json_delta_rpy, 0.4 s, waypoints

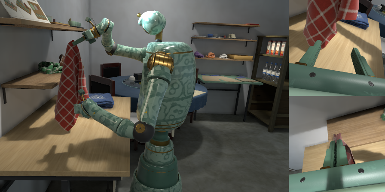R 528 -77 1343, 87 1 -50, 1 -100 -1, 2. L 445 96 1006, 34 -89 -29, -93 -36 1, 66. Base. Camera 153 1247 1397, -3 -97 -26, -100 2 5

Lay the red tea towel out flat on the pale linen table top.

{"right": {"position": {"x": -0.1, "y": -0.1, "z": 0.1}, "rotation": {"roll": 0.0, "pitch": 0.0, "yaw": 0.1}, "grip": 0.00}, "left": {"position": {"x": 0.5, "y": -14.2, "z": 6.3}, "rotation": {"roll": -1.8, "pitch": -1.0, "yaw": -0.5}}}
